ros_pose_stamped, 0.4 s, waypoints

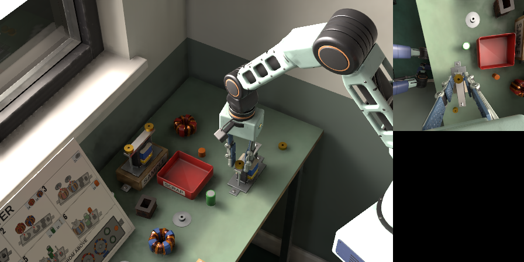R 445 146 865, 1 0 -100, 88 47 0, 31. Camera -369 867 2120, 56 -40 -72, -61 -80 -3
pose: {position: {x: 0.4448, y: 0.1455, z: 0.8655}, orientation: {x: 0.513, y: 0.858, z: 0.001, w: 0.003}}
gripper: {position: 0.0306}

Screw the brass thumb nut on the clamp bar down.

pose: {position: {x: 0.4451, y: 0.1454, z: 0.8657}, orientation: {x: 0.104, y: 0.995, z: 0.000, w: -0.001}}
